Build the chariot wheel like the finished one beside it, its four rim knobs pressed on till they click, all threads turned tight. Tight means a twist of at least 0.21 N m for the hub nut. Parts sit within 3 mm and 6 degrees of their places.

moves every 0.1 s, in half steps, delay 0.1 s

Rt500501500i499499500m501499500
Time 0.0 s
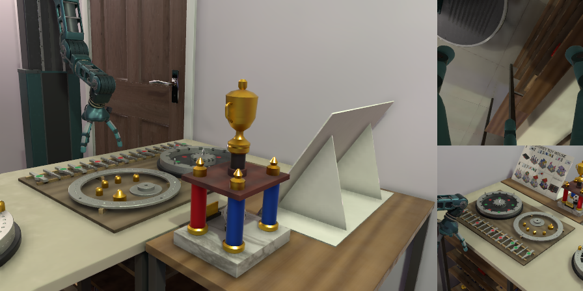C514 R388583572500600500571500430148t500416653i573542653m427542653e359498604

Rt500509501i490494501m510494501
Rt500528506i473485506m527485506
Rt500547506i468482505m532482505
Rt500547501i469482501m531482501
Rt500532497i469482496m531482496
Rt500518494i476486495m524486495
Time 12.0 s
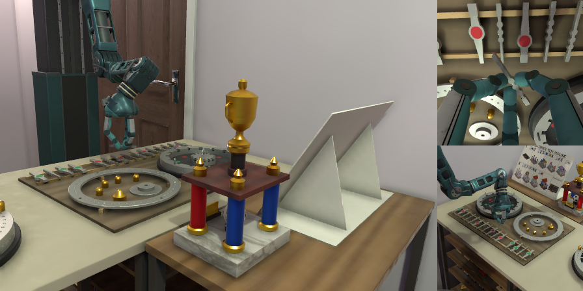C514 R432566513499600499592501540010t500488652i513508653m490506652e402508568

R613500548501434498500
R612500549500434500500
R612500549501434498500
R613500548501434498500
R613500548501432498500
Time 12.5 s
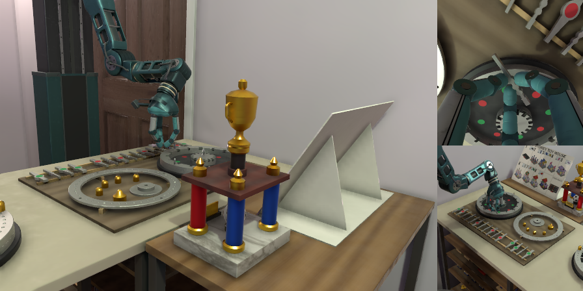C514 R461567526499600500553500585010t500488652i513508653m490506652e412506573

R613500548501432498500
R608500548501436498500
R601498544499442497500
R590502539499448497500i495499498m502500499
R572512530501456498500i495499498m502500499
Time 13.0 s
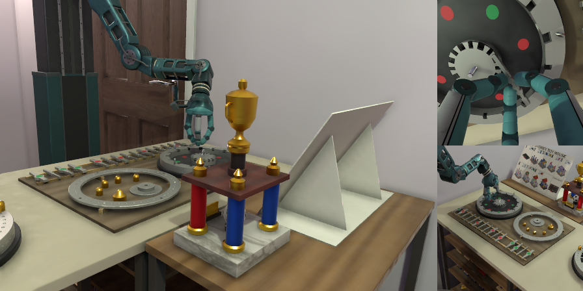C514 R489567538500600499498501600010t500488652i513508653m490506652e426500575

R552520522501468498500i495499498
R528528512501484498500t500502499i495499499
R507528504i495499499
Ri495499498
R498504499i495499498
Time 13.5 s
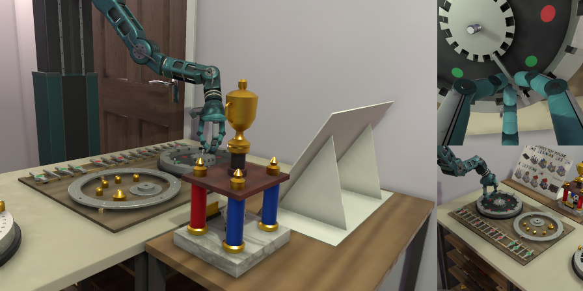C514 R498572542500600500479500598009t500488652i513508653m490506652e434495576

Ri495499498
Ri495499498
R501500498499500502500i495499498
R503504499495498506500i495499498
R504506502494498508500i495499498
R501508503i495499498
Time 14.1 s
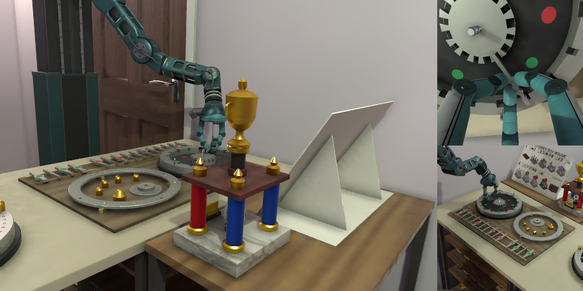C514 R499573542499600499479501598009t500488652i513507653m490506652e435494576

R502508501i495499498
R500510500i495499498
R498510499i495499498
Ri495499498
Ri495499498
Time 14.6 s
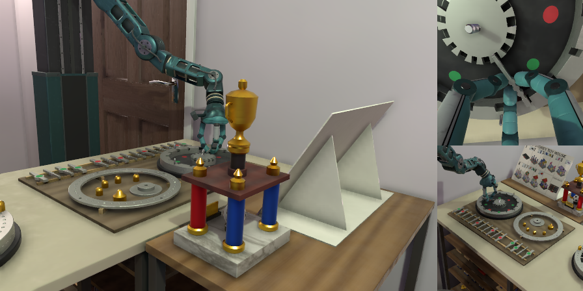C514 R499575542497600497478502598009t500489652i513508653m490506652e438491576

Ri495499498
Ri495499498
R500496500i495499498
R500490500i495499498
R500484500i495499498
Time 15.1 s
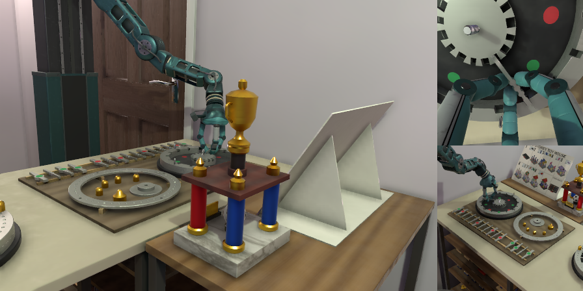C514 R499575542496600497479502598009t500489652i513508653m490506652e438491576

R502484501i495499498
R500488500i495499498
Ri495499498
Ri495499498
R500500500i495499498
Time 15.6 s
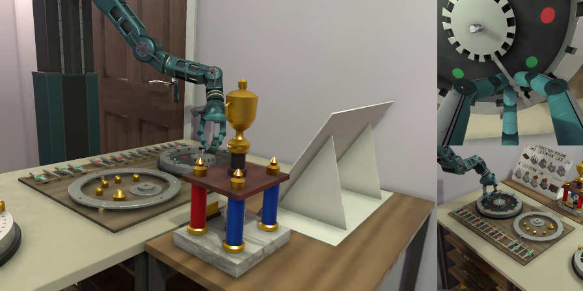C514 R499572542496600497479502598009t500489652i513507653m490506652e436493576

Ri495499498
R500502500i495499498
R498512499505500498500i495499498
R498516499508500497500i495499498
R500514500i495499498
Ri495499498
R500502500i495499498
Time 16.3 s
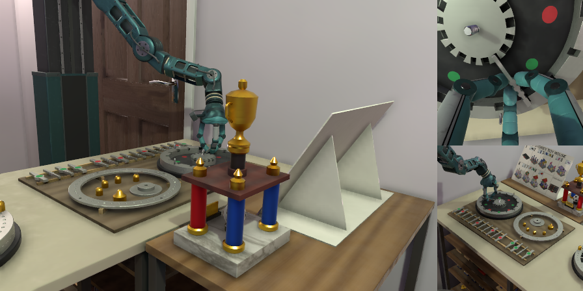C514 R498575542497600501479499598009t500489652i513507653m490506652e437492575

R499502502i495499498
R500502500i495499498
Ri495499498
R501500498i495499498
R500502500i495499498
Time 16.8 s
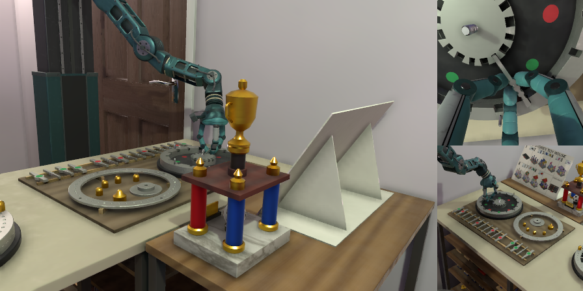C514 R499575542497600501479499598009t500489652i513507653m490506652e437492575

R500502500i495499498
R500504500i495499498
R500504500i495499498
R500506500
hold
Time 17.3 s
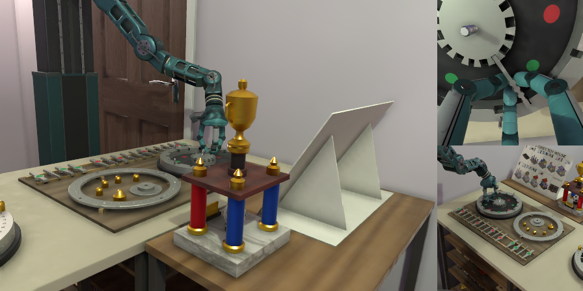C514 R498576542497600501479499598008t500489652i512507653m490506652e438491575

hold
hold
R500492500
R500484500
R500482500
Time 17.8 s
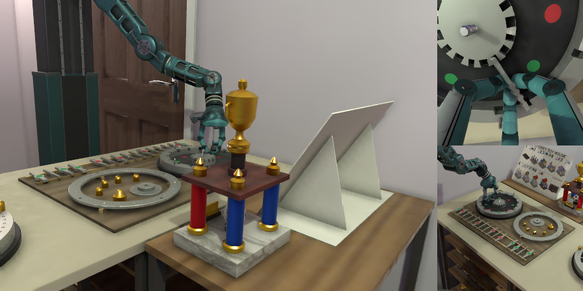C514 R499576542497600501479499598005t500490652i509505651m491505651e438491575

R498486499
hold
R500498500
hold
hold
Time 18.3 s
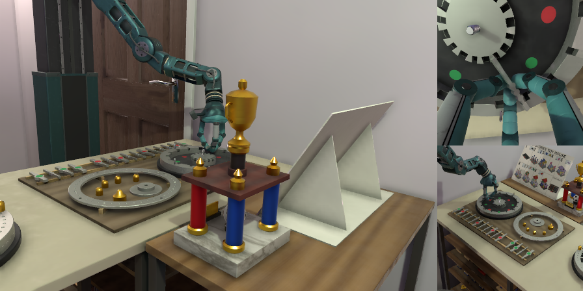C514 R499573542498600501479499598004t500490652i509505651m491505651e436493575

R499504502502498501500
R497506501505496503500
R497508501504496504500
R498508499504496504500
R499510502504496504500
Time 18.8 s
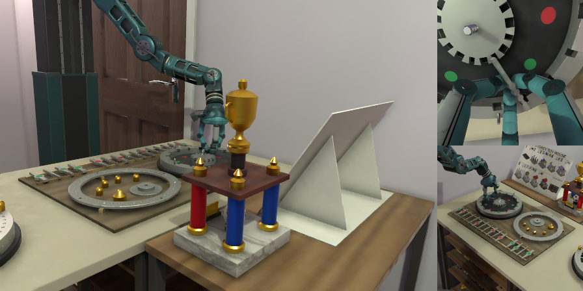C514 R498575542495600503476496597004t500490652i509505651m491505651e437492574

R497508501504496504500
hold
R500500500
hold
hold
R500504500
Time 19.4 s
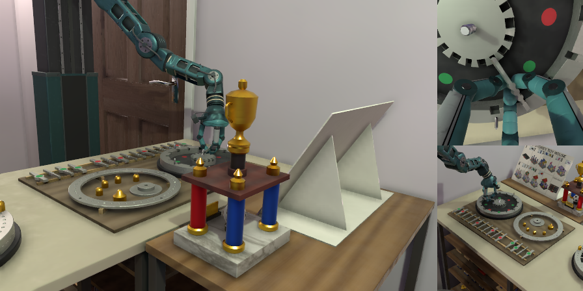C514 R498576543493600505474493596004t500490652i509505651m491505651e440489573

R500506500
R500506500
R500506500
R500504500
R500504500
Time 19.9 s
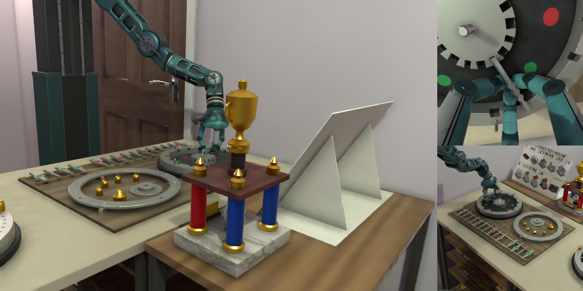C514 R498577543493600505474493596004t500490652i509505651m492505651e441488573

R502504501
R502504501
R502504501
hold
hold
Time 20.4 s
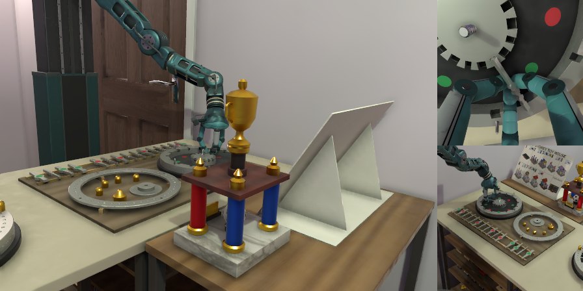C514 R498578542493600505474493596003t500491651i509505651m492504650e442487572

hold
R500500500t500497501i502501500m497502501
R499498502t500492501i506503501m493504502
Rt500489501i508505501m490506502
R501498503t500491501m490506502
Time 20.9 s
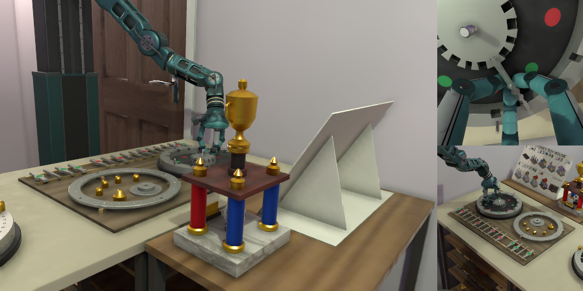C514 R498577542493600505474493596009t500486652i512507652m491505650e442487572

R501496503t500494501m489506503
R503496504m489506503
R501496503t500499500m489506503
R501496503t500501500m491505503
R501496503t500501500m491505503
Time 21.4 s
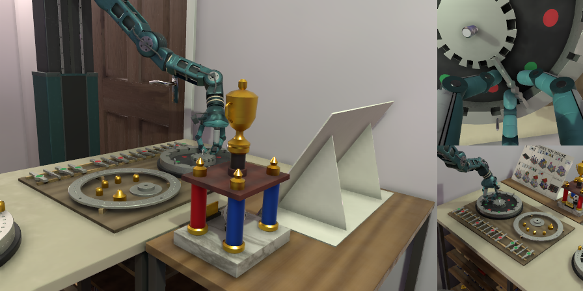C514 R498576542493600505474493596023t500479653i517510652m485509651e441488573

R501496503
R501494503
R501494503
R501496503
R501498503m497502501
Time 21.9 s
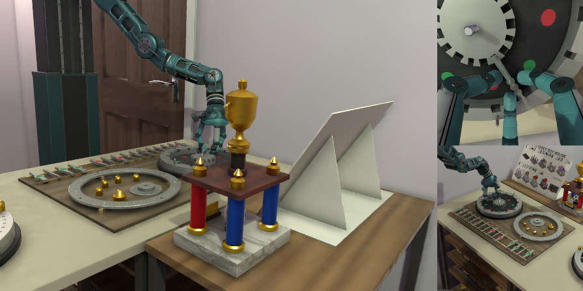C514 R498575542493600505474493596026t500480653i517510652m479512653e439490573

hold
Rm498501501
Rm499501501
R500498500
R500494500m500500501
R500490500499500497500
R500490500495502488500m502499499
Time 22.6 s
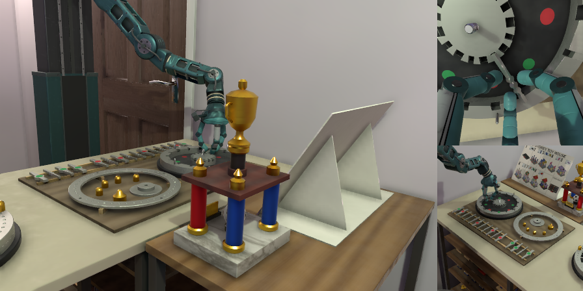C514 R498574542493600505474493596027t500480653i517510652m479512654e439490573

R496492500489502477500m503498499
R490494502487502469500
R490496502488502467500m502499499
R492500503488502467500
R493502501488500467500
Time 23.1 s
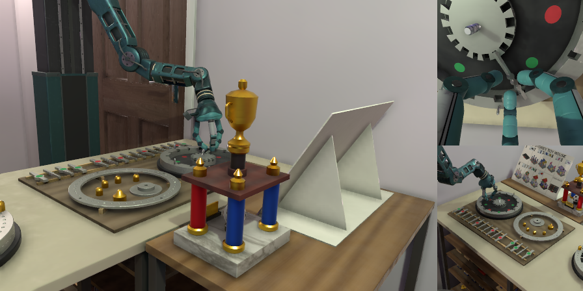C514 R497572543516599496476508597024t500480653i517510652m482510653e423502578

R493502501490500466500
R493500501490500466500
R493502501490500466500
R492502503491500469500
R495502502493500474500
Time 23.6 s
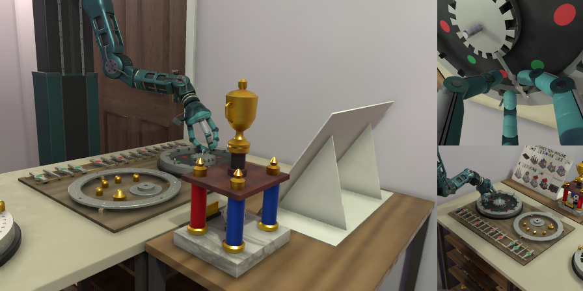C514 R496572543545589487481523595024t500480653i517510652m483510652e407509583

R496502503496500482500
R499502502496500489500
hold
hold
hold
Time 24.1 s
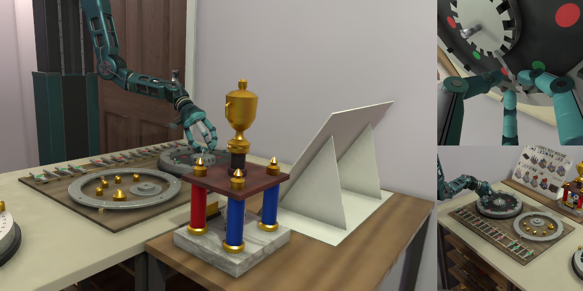C514 R496572543555582484484529594024t500480653i517510652m483510652e400511585

R501504498
R501508498499500497500
R503508499
R503506499
R504504500
R503504499
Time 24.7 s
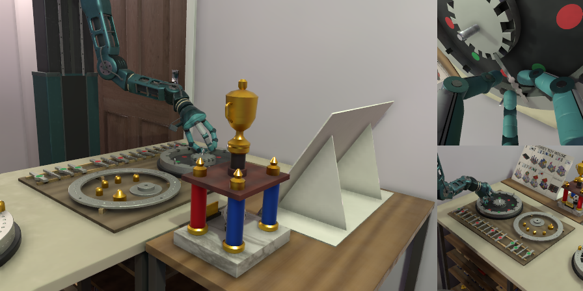C514 R496573543556582484484529594024t500480653i517510652m483510652e401511585

hold
hold
hold
Rt500505500i496498500m504498500
hold
Rt500505500i496498500m504498500
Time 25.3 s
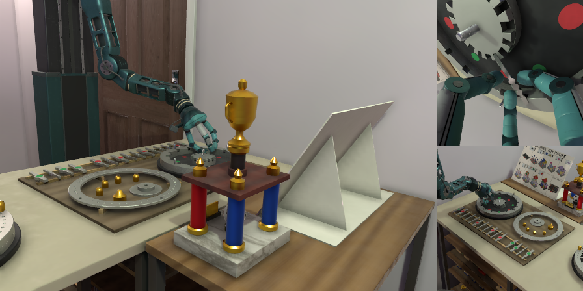C514 R497574543556582484484529594020t500482653i516509652m484509652e402511585

Rt500505500i496498500m504498500
Rt500505500i496498500m504498500
Rt500505500i500500499m504497500
Rt500500499i500500499m505497500
Rt500502499i497498499m502499499
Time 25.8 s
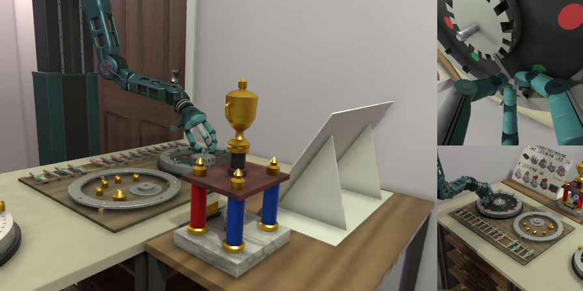C514 R497574543556582484485529594011t500488653i514508653m489507653e402511585

Rt500503498i495497498m502499498
hold
R500498500i496497498m502499498
R500490500
R501486498503500508500
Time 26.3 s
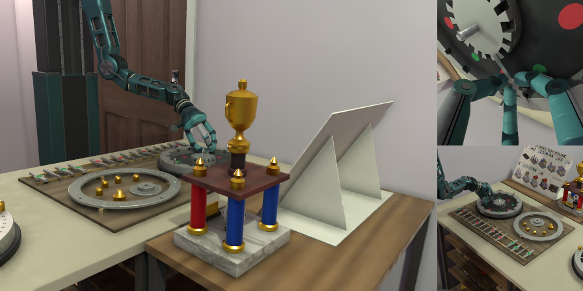C514 R497574543555582484484529594009t500489652i513508652m489506652e402511585

R504486497506500523500
R508490497508500533500
R509494500511500537500
R507498499512500538500
R505498498511500537500
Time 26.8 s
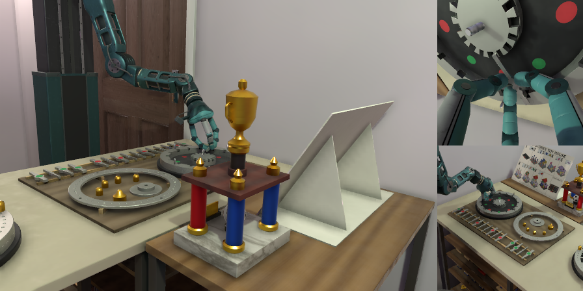C514 R497572542535593490479519596009t500489652i513508652m489506652e409508582

R505500498511500537500
R505500498511500537500
R505498498509500531500
R503498499505500525500
R502500501505500516500
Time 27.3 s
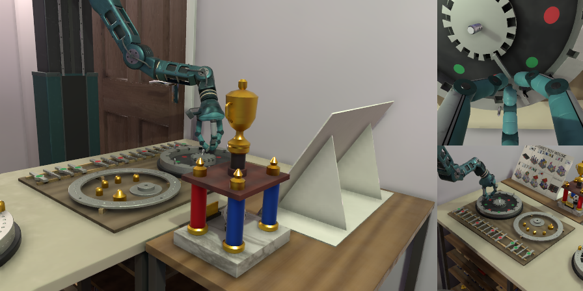C514 R498572542505600498476503597009t500489652i513508652m489506652e427499577

hold
hold
R498500499
hold
hold
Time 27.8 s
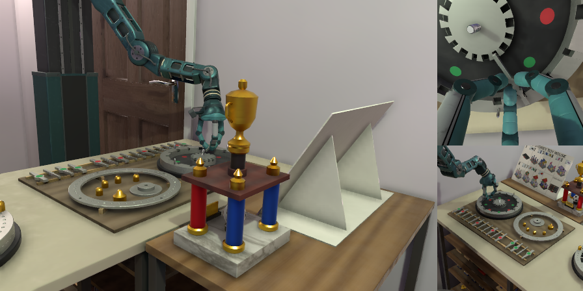C514 R498572542500600500476500597009t500489652i513508652m489506652e432496576

R504504500495502506500
R506506501489504512500
R506506501491504509500i496497498m502500500
R502506501
R500508500
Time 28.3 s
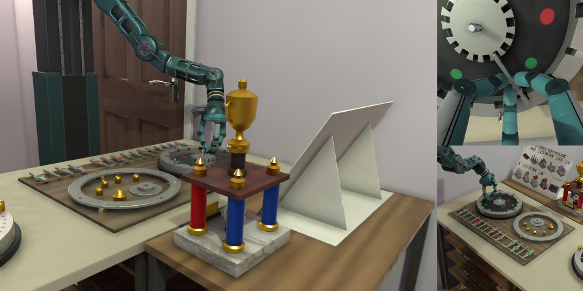C514 R498573542494600495478504597010t500489652i513508652m489506652e438492576

R500506500
R498508499
R498510499
R500506500
hold
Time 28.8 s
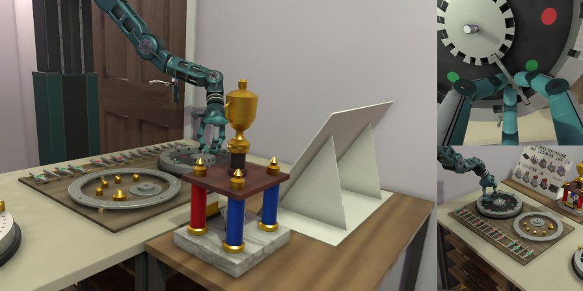C514 R498575542495600495478504597009t500489652i513508652m489506652e439491576

hold
hold
Rt500501499i498498499m501500499
Rt500500501i499500500m501500500
Rt500499500i501501500m499501500
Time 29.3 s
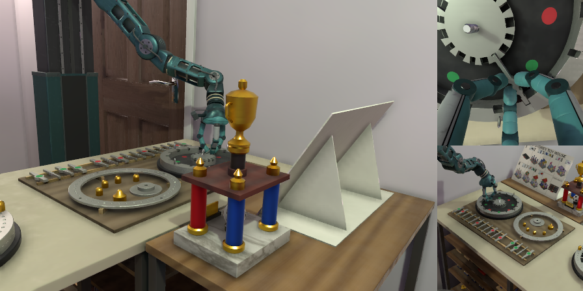C514 R498575542495600495478504597010t500488652i513508653m489506652e439491576

Rt500498500i502501500m498501500
Rt500497500m497501500
Rt500497500i502501500m497502500
Rt500494500i504502500m495503500
Ri502501500
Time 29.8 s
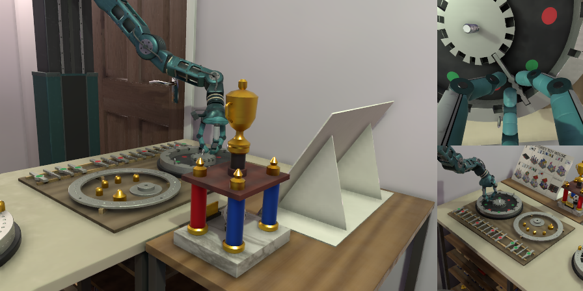C514 R498575542495600495478504597016t500485653i516509653m486508652e439491576

Rt500496500
hold
R500490500
R500470500m498501501
R483456494498506499500
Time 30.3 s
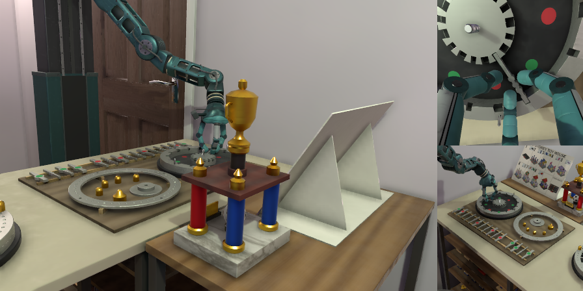C514 R498574542495600495478504597024t500480653i517510653m483510652e439491576

R455450486498514499500
R421460478500524500500m500500499
R398476471501530498500
R385492467501536498500
R381498465501538498500
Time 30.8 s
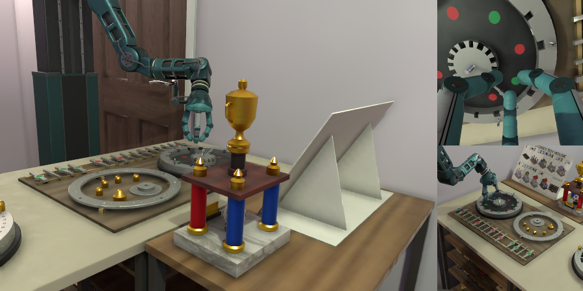C514 R482564537496600495496504600024t500480653i517510653m482510652e423502578

R384500464501536498500m500500501
R384502464501536498500
R383502466499538497500
R383500466499538497500
R383500466501536498500
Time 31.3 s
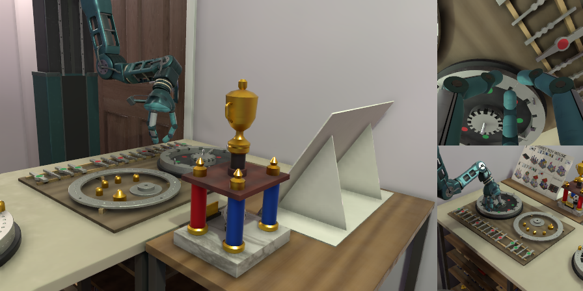C514 R451564528498600497529503596024t500480653i517510653m482510653e402510579

R385500467501536498500
R391508468501534498500
R403518471501530498500
R420530476503526499500
R442540482500518500500
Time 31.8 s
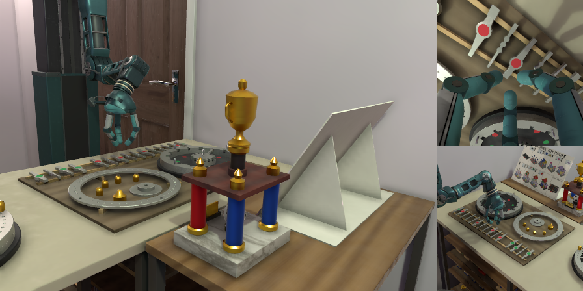C514 R423566520500600499556500583024t500480653i517510653m482510653e389512583

R467544490499510502500
R486542497499504502500
R496528498
R500512500
hold
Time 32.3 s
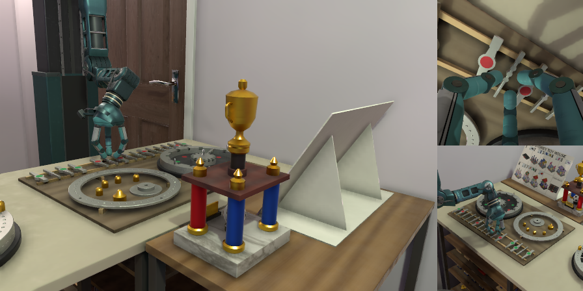C514 R417576518500600500562500579024t500480653i517510653m482510653e387512584

hold
hold
R500504500
R500510500
R501516498
R501516498
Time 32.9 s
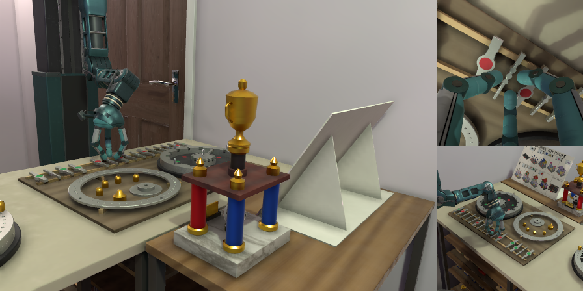C514 R417577518500600500562500579024t500480653i517510653m482510653e387512584

R500514500
R500510500
R500506500
hold
hold
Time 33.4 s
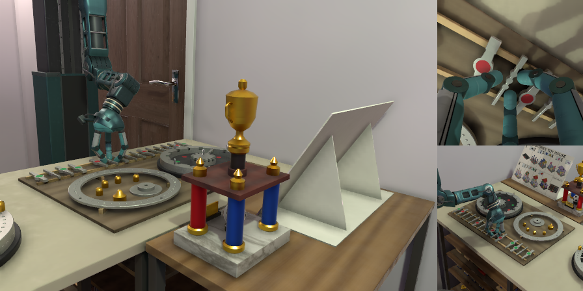C514 R417580518500600500562500579024t500480653i517510653m482510653e388512584

Rt500503500i497498500m503498500
Rt500505500i495497500m505497500
Rt500505500m505497500
Rt500505500i495497500m505497500
Rt500505500i495497500m505497500
Rt500501499i495497499m506497499
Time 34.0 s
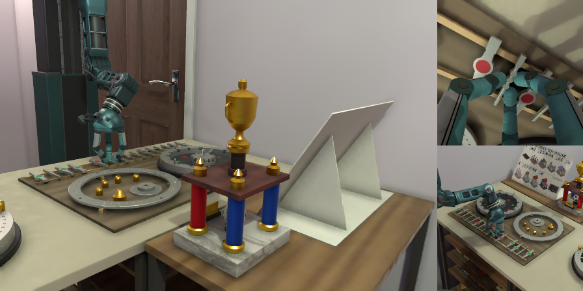C514 R417580518500600500562500579012t500485653i512507653m488507653e388512584

Rt500500499i499499499m506496499
Rt500505498i496497497m504497497
R502498501i497498498m502498498
R502482501
R506464501500496500500
